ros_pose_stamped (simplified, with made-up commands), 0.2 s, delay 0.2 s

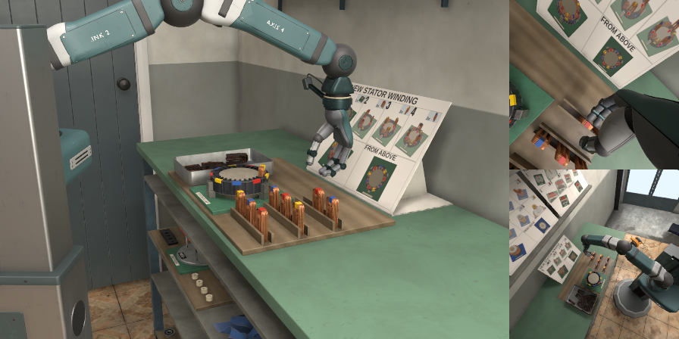R 236 -584 135, -24 55 -80, 31 -73 -60, 30, tips 15 24 124, 24 70 125, 6 69 125. Base. Camera -871 -470 462, 96 3 -29, 3 -100 -1
pose: {position: {x: 0.2363, y: -0.5835, z: 0.1347}, orientation: {x: -0.929, y: -0.190, z: 0.064, w: 0.311}}
gripper: {position: 0.0301}
thumb: {thumb_x: 0.0153, thumb_y: 0.0245, thumb_z: 0.1240}
index: {index_x: 0.0238, index_y: 0.0696, index_z: 0.1250}
middle: {middle_x: 0.0063, middle_y: 0.0695, middle_z: 0.1251}
base: {forward: 0.0000, left: 0.0000, turn_left: 0.000}

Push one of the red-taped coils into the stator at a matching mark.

pose: {position: {x: 0.2303, y: -0.5901, z: 0.1130}, orientation: {x: -0.925, y: -0.208, z: 0.070, w: 0.309}}
thumb: {thumb_x: 0.0154, thumb_y: 0.0250, thumb_z: 0.1240}
index: {index_x: 0.0237, index_y: 0.0697, index_z: 0.1250}
middle: {middle_x: 0.0063, middle_y: 0.0696, middle_z: 0.1250}
